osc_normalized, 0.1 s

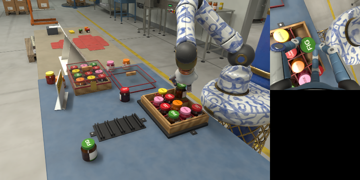R 323 -33 116, -45 -38 -81, -64 77 0, 25, tips 0 -48 146, 6 3 146, -5 4 144. Base. Camera 882 579 545, -38 -78 -49, -90 43 2

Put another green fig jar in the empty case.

[-0.002, 0.005, -0.037, -0.009, -0.015, 0.003, 0.70, 0.000, 0.000, 0.000, 0.000, 0.000, 0.000, 0.000, 0.000, 0.000, 0.000, 0.000, 0.000]
